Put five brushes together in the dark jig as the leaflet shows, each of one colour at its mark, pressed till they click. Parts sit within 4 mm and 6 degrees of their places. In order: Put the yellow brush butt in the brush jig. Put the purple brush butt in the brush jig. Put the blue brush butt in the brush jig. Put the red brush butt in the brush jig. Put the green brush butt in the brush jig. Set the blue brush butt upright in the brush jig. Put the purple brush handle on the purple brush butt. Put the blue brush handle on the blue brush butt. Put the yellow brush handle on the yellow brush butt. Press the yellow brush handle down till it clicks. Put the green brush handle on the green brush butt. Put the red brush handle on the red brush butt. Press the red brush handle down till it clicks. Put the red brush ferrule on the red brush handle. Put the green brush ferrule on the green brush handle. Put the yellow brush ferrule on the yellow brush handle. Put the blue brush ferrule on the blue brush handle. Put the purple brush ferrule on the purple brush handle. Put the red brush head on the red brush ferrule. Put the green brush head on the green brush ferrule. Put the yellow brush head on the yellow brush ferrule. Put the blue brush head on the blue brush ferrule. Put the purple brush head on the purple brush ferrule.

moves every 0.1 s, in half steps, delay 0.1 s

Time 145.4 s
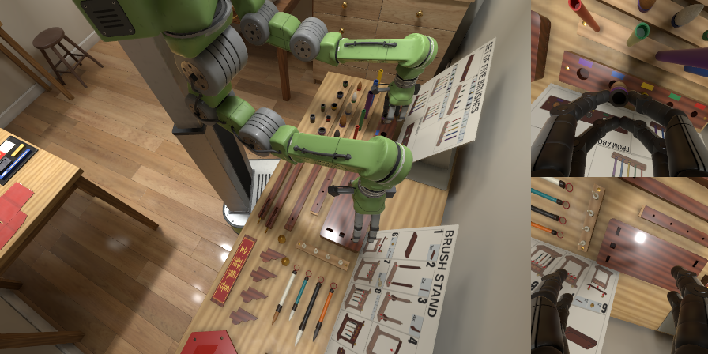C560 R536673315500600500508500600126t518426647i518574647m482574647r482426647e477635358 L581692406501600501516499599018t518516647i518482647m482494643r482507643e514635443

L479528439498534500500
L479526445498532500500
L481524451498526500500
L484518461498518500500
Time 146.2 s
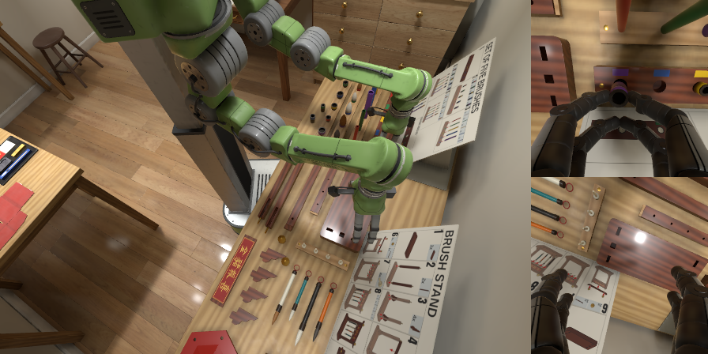C560 R536673315500600500508500600126t518426647i518574647m482574647r482426647e477635358 L576701388500600500547500588018t518515647i518482647m482494643r482507643e514635434

L500512504
L500524504502500498500
L500528504
L498522502
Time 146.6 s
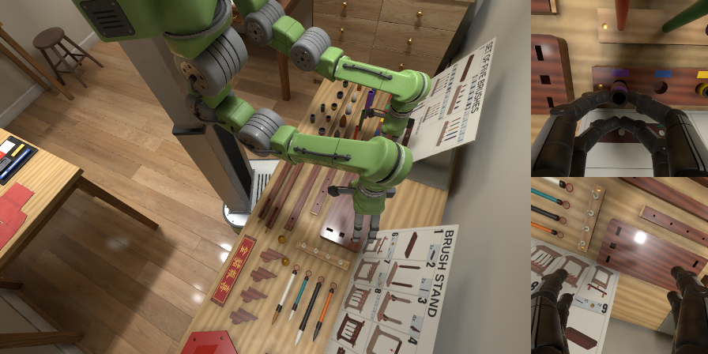C560 R536673315500600500508500600126t518426647i518574647m482574647r482426647e477635358 L576704388500600500547500588018t518515647i518482647m482494643r482507643e514636434

L498520502
L498520504
L498518502
L498516502
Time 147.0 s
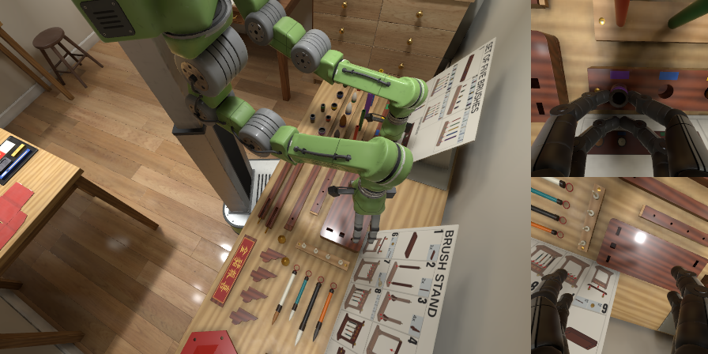C560 R536673315500600500508500600126t518426647i518574647m482574647r482426647e477635358 L576709388500600501547499588018t518515647i518482647m482494643r482507643e514637434

hold
hold
hold
Lt500494498i500508498m500502499r500498499
Lt500501500i500501500m500501500r500499500
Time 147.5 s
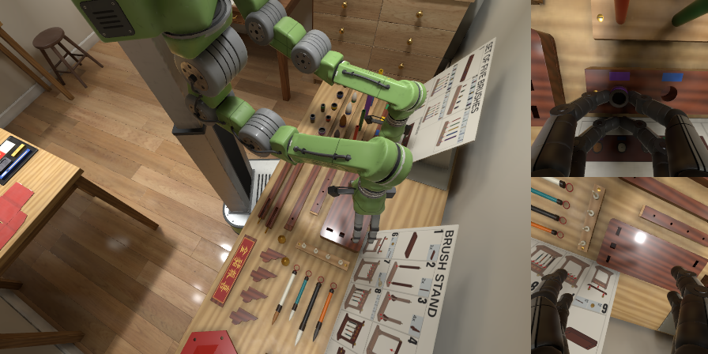C560 R536673315500600500508500600126t518426647i518574647m482574647r482426647e477635358 L576711388500600501547499588018t518515647i518482647m482494643r482507643e514638434

L498498502i500499500m500499500r500501500
Lt500501500i500498500m500498500r500502500
Lt500501500i500497500m500497500r500503500
Lt500502500i500497500m500497500r500503500
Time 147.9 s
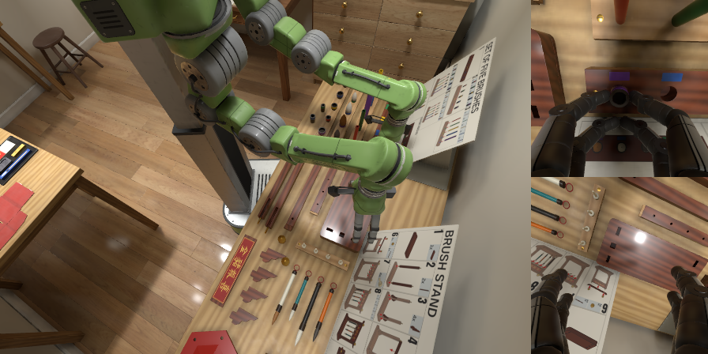C560 R536673315500600500508500600126t518426647i518574647m482574647r482426647e477635358 L576710388500600501547499588021t518518647i518481647m482493643r482508644e514638434

Lt500508499i500491500m500488502r500511502
L496494502t500510499i500486499m500483502r500516502
L496470504i500486499m500483503r500515502
L494444506i500495500r500511502
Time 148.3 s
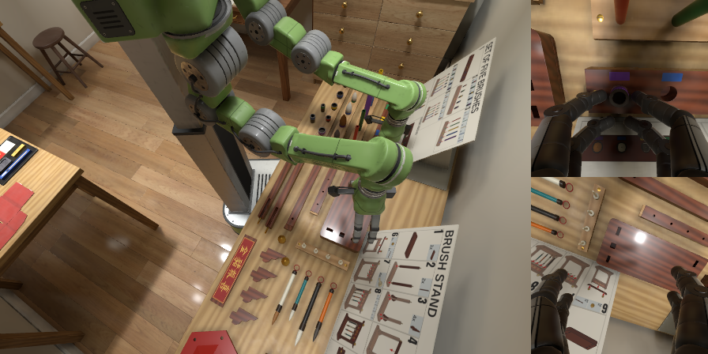C560 R536673315500600500508500600126t518426647i518574647m482574647r482426647e477635358 L576710388500600501547499588035t518525647i518474647m482484645r482517645e514638434

L485420513500498502500i500502500m500494501r500506501
L471412524500498502500i500505500
L456414536500496500500m500498500
L441426549500496502500
